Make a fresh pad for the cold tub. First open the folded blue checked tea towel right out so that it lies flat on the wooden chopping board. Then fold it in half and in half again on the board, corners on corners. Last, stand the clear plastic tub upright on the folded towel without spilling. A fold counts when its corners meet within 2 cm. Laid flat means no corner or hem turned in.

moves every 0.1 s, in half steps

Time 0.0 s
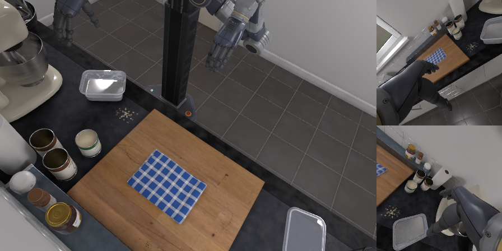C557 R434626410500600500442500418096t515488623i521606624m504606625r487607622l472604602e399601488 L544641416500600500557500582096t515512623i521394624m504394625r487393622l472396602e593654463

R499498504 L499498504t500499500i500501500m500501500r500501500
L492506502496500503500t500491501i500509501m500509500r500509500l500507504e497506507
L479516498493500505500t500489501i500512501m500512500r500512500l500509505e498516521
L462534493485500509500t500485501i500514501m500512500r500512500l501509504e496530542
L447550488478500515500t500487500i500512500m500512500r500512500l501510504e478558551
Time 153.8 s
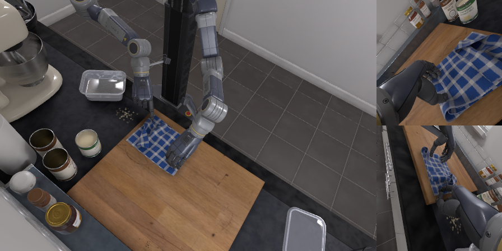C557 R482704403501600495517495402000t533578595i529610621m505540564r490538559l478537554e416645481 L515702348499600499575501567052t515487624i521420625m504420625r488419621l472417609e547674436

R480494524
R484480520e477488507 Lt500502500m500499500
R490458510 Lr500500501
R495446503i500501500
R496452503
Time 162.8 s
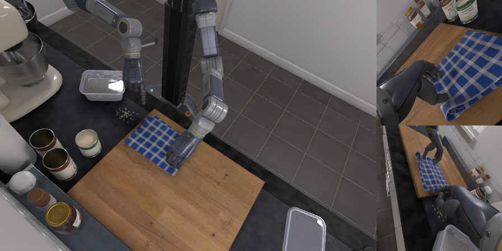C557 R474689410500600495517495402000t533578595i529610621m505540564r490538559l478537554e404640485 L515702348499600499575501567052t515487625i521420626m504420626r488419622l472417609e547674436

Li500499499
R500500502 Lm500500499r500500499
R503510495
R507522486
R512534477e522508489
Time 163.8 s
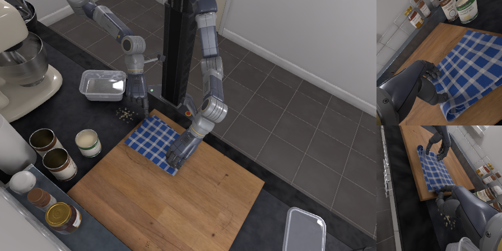C557 R477702403500600495517495402000t533578595i529610621m505540564r490538559l478537554e412644483 L515702348499600499575501567052t515487624i521419625m504420625r488419622l472417609e547674436

R498518502 Lm500500501
R500512502 Li500500501
R500506502
hold
Lt500500501
Lm501500500
R501502504 Lr500500499
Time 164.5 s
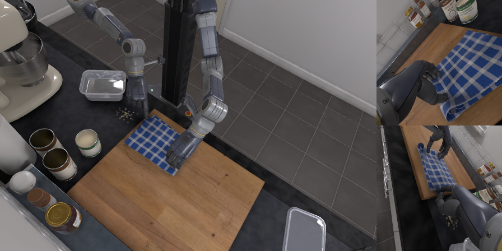C557 R477704403501600495517495402000t533578595i529610621m505540564r490538559l478537554e412646483 L515702348499600499575501567052t515487624i521420626m504420626r488419622l472417609e547674436

R504500509
R509500513 Li501500499
R511500516i500499500e502496498
R513500516 Lr500500501
R511498516 Lm500499500
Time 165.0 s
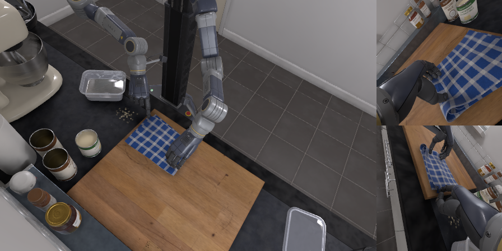C557 R479705405501600495517495402000t533578595i529611621m505540564r490538559l478537554e412646483 L515702348499600499575501567052t515487625i522420625m505420625r488419621l472417609e547674436

R509500516i500498501 Li499500501
R504500509 Lm499499500
hold
Ri500497501
hold
R501500504
R504500507 Lt500501499i500500499
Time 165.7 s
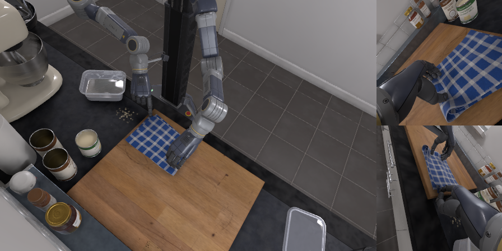C557 R480704407501600495517495402000t533578595i529610621m505540564r490538559l478537554e412646483 L515702348499600499575501567052t515487625i521420626m504419625r488419622l472417609e547674436

R506500511
R508500511 Lr500500499
R506500509
R504500507
Ri500497501
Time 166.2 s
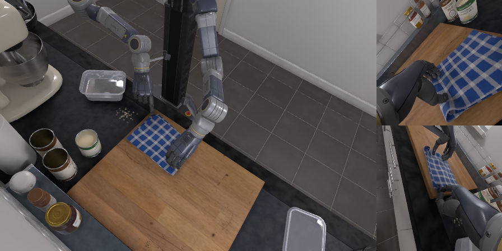C557 R482704409501600495517495402000t533578595i529610621m505540564r490538559l478537554e412647483 L515702348499600499575501567052t515487624i521420625m504420625r488419621l472417609e547674436

Lt501500501r500500501
hold
R500498502 Lm501500500
R503486504i501498501
R509474502
R523476502i500501500
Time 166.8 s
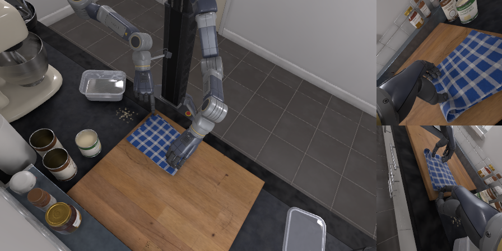C557 R483701409500600495517495402000t533578595i529608622m505540564r490538559l478537554e413646483 L515702348499600499575501567052t515487625i521420625m505420625r488419622l472417609e547674436

R533488502e524488485 Lm500499500
R529500502i500502499
R516508501i500501499 Lm499499500
R504514501
R498516502 Lr500500499
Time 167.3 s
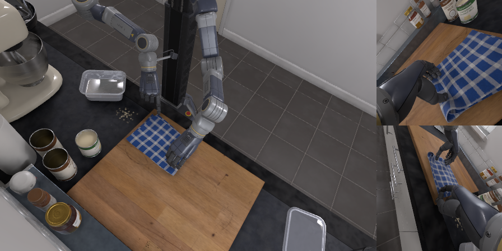C557 R489702409500600495517495402000t533578595i529609621m505540564r490538559l478537554e417645480 L516702348499600499575501567052t515487625i521420625m504419625r488419622l472417609e547674436

R492512502
R486506501 Lm500500501
R480502500
R480500500 Lr500500501
R479498498
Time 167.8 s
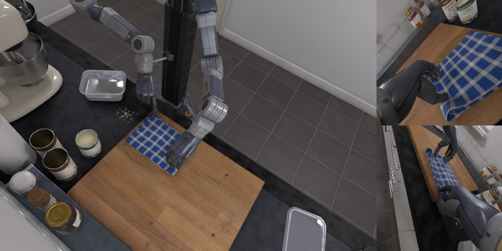C557 R485704408500600495517495402000t533578595i529610621m505540564r490538559l478537554e415647482 L515702348499600499575501567052t515487625i521420625m504420626r488419621l472417609e547674436

R481498496
Ri500500501
R496500501
hold
Ri499499500
R501496504
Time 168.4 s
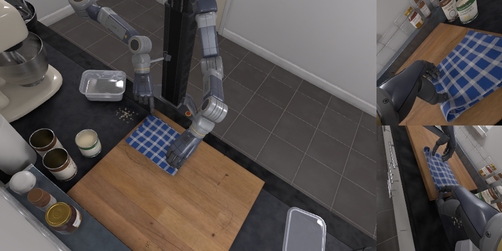C557 R482704408500600495517495402000t533578595i529610622m505540564r490538559l478537554e413647483 L515702348499600499575501567052t515487625i521420625m504420626r488419622l472417609e547674436

R501482506 Lm500499500
R503468505 Lt500501499
R509468492e508478488 Lr500500499
R514476479i501500500
R518488468
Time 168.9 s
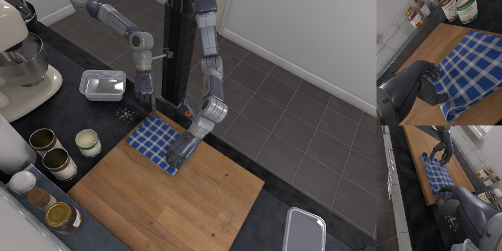C557 R485698405500600495517495402000t533578595i529609622m505540564r490538559l478537554e415643480 L515702348499600499575501567052t515487624i521420625m504420625r488419621l472417609e547674436

R516502466
R509514476 Lt500500501m500499500r500500501
R502522491
R497522505
R492518512
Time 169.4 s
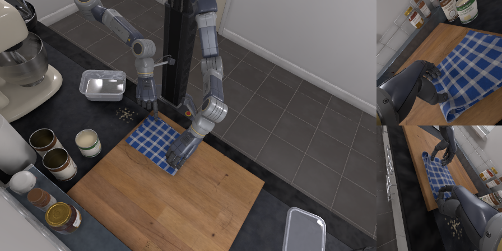C557 R486702400500600495517495402000t533578595i529609622m505540564r490538559l478537554e420644479 L516702348499600499575501567052t515487624i521420625m504419625r488419622l472417609e547674436

R489510515
R489504518
R487502519e483498506
R489502518i499500500
R489500518
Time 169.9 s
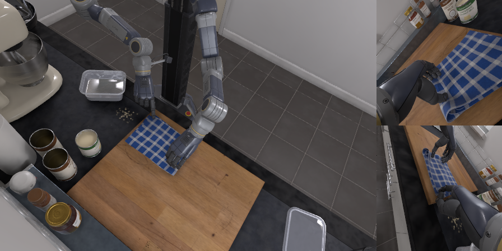C557 R483704405501600495517495402000t533578595i529611621m505540564r490538559l478537554e416645481 L516702348499600499575501567052t515487624i521420625m504419625r488419622l472417609e547674436

R489500516
R491498514
R490492510 Lm501500500r499500499
R493474507 Lm500501500
R493456505 Lm500501500
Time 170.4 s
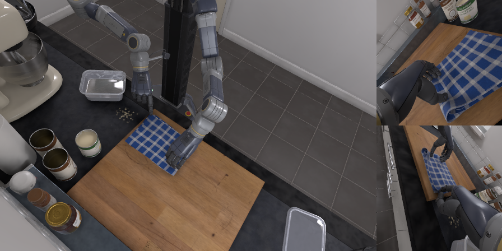C557 R481700407500600495517495402000t533578595i528610621m505540564r490538559l478537554e412645482 L515702348499600499575501567052t515487624i521420625m504420625r487419621l472417609e547674436

R480446510 Lm499500500
R466446513e465472509 Lr501500501
R464456513
R472470512
R485484509
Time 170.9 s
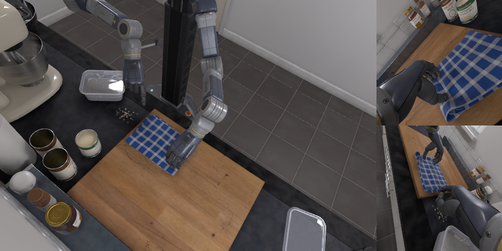C557 R473689410501600495517495402000t533578595i528610621m505540564r490538559l478537554e405640485 L515702348499600499575501567052t515487624i521420625m504420625r488419622l472417609e547674436

Li500500501
Lm501500501
hold
hold
R500504498500496500500 L500486502r499500500
R501508494500492500500 L499470504
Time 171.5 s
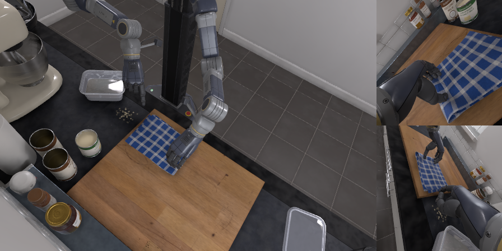C557 R473690409500600495519495402000t533578595i528610621m505540564r490538559l478537554e404640485 L516700348499600499575501567052t515487625i521420626m504420626r487419622l472417609e547674436

R501510494500490500500 L496456509
R501508494500488500500 L488456523498502502500
R501510494500488500500 L473468546495504507500r501500500e505518524
R501510494500488498500 L459484569494506509500
R501512494500486498500 L451492581492508510500
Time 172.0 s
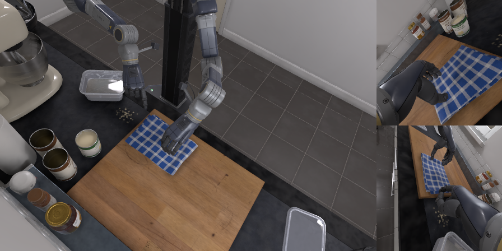C557 R474693406501600496530496405000t533578595i528610621m505540564r490538559l478537554e405641485 L509693358494600495576507564052t515487625i521420626m505420626r488419622l472417609e548677440

R500512492498486500500 L448496586492510510500
R500514492498488500500 L448496586492510510500
R502512491500488500500 L449496584494508511500
R500510492500488500500 L454500577494506511500
R501508494500490500500 L460508565495506507500
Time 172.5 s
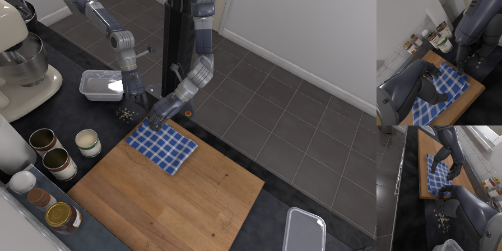C557 R474696403502600496541496409000t533578595i528610621m505540564r490538559l478537554e406642485 L495693380484598489580519557052t515487625i521420626m505420626r488419622l472417609e542689458

R501508496500492500500 L472518542497504505500
R501508496500492500500 L482522522
R499506496 L493516507
hold
hold
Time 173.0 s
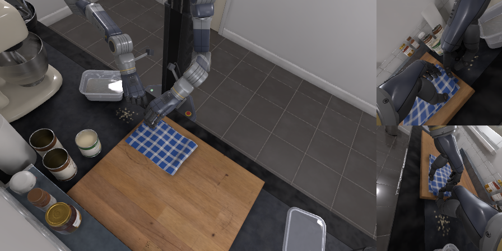C557 R474698402502600496545496411000t533578595i528610621m505540564r490538559l478537554e407643484 L492696383483598488580521556052t515487625i521420626m505420626r488419622l472417609e539692465

hold
L499498504
R499498504
R499504504 L499502504
R498516502e502502500 L501512504
R498522502 L501518504
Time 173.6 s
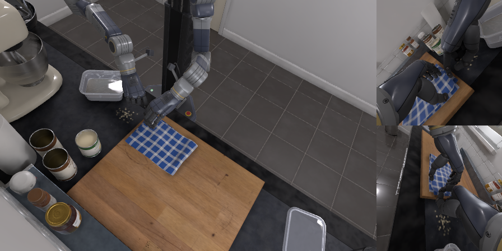C557 R474700402502600496545496411000t533578595i528610621m505540564r490538559l478537554e407643484 L492698384483598488580521556052t515487625i521420626m505420626r488419622l472417609e539692466

R498522502 L501516504
R498520502 L500514502
R498516502 L500510502
R501508504 L500506502
R504504507
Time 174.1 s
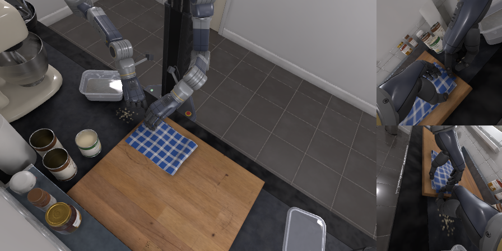C557 R474704402502600496545495411000t533578595i528610621m505540564r490538559l478537554e408646485 L492701384483598488580521556052t515487624i521420626m505420626r488419622l472417609e539692468

R508502511i501499500
R509502513 L498504502
R509502513500498500500i501498501
R508500511
R508500509
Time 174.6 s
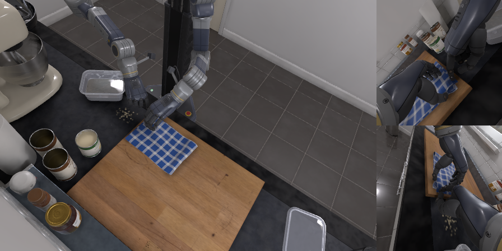C557 R476705404502600495545495411000t533578595i529611621m505540564r490538559l478537554e408646485 L492701384483598488580521556052t515486624i521420626m505420626r488419622l472417609e539692468

Ri501497501
hold
Ri501497501
Lt500501500
R498494502i500497501
R497484505
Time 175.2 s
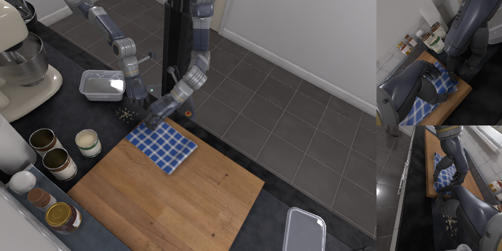C557 R477704405502600495545495411000t533578595i529610621m505540564r490538559l478537554e408646485 L492701384483598488580521556052t515487624i521420626m505420626r488419622l472417609e539692468

R491474504i500497501
R482464504i500501500e484478501
R478464504 Lm499500499
R480470504
R487482505
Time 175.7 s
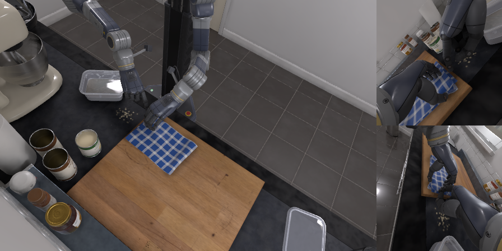C557 R473697405502600496545495411000t533578595i529609622m505540564r490538559l478537554e404642486 L492701384483598488580521556052t515487624i521420626m504420625r488419622l472417609e539692468

R495490503
hold
hold
hold
R515500503
R532502506
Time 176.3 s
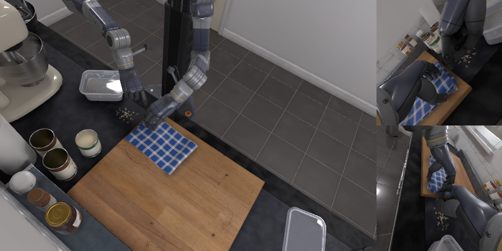C557 R473695406502600496545495411000t533578595i529609622m505540564r490538559l478537554e404642486 L492701384483598488580521556052t515487624i521420626m504420625r488419622l472417609e539692468

R542510508
R542518508
R532522506
R519524502
R509522502
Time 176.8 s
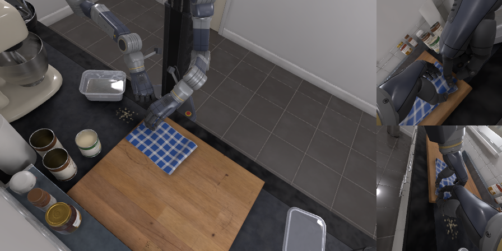C557 R482700407502600496545495411000t533578595i529609622m505540564r490538559l478537554e410644484 L492701384483598488580521556052t515486624i521420626m504420625r488419622l472417609e539692468

R502518502e505502497
R500514502
R498512502
R495508503 Lt500502500
R490504502
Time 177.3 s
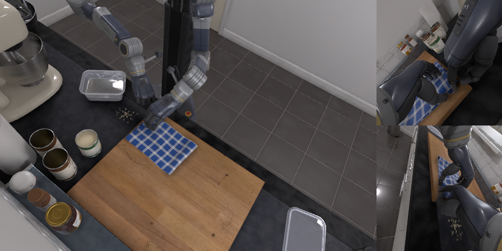C557 R483704406502600496545495411000t533578595i529610622m505540564r490538559l478537554e410646484 L492701384483598488580521556052t515487624i521420626m504420625r488419622l472417609e539692468

R488502502
R488500500
R488500500i499499500
R489500498
R494500499 Lt500501501
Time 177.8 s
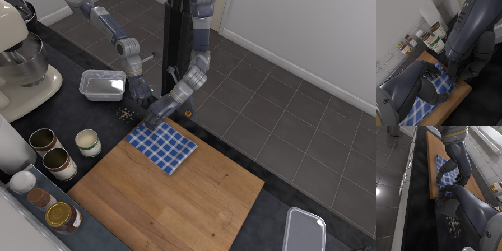C557 R480704406502600495545495411000t533578595i529611621m505540564r490538559l478537554e409646485 L492701384483598488580521556052t515487624i521420626m504420625r488419622l472417609e539692468

hold
hold
R499488504i499498501 L500488502
R499474504 L500474502500500500500
R495464505 L502464500502490498500
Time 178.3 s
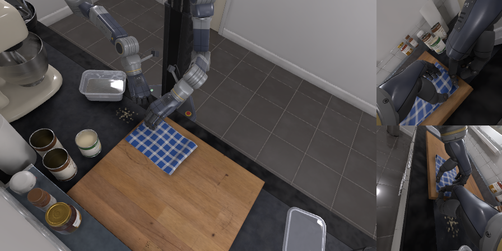C557 R479703406502600496545495411000t533578595i529610621m505540564r490538559l478537554e408645485 L492699384483598489580520556052t515487625i521420626m504420625r488419622l472417609e539692466

R489460508i500501500 L504464499503478495500t500499499
R476454511 L504466497505470495500
R467450511e471474510 L503468493507468493500
R471458508e475472507 L505470493507468493500
R479474506e485484505 L505472493505470495500
